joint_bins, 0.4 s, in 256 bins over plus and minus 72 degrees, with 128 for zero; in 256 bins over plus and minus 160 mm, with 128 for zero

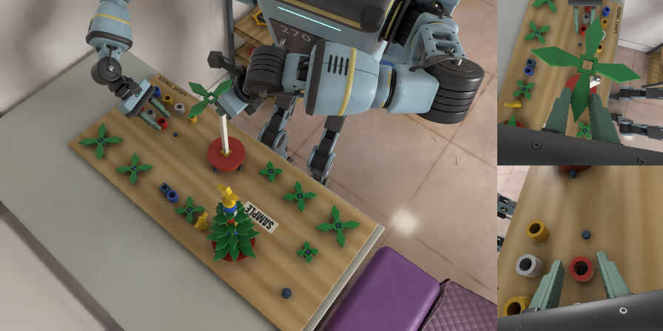R joints 107 71 -108 95 -45 58 -96, 438 -324 40, -7 69 -72, 100 10 -1, 43. L joints 140 20 -98 93 128 -62 148, 471 -50 315, -7 -51 -86, -99 16 -1, 24. Torso joints 409. Base. Camera 924 277 1007, -43 -26 -86, -51 86 -1

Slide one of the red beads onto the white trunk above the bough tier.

131 127 123 127 131 126 125 37 129 132 124 137 126 132 131 30 128 128 128 128
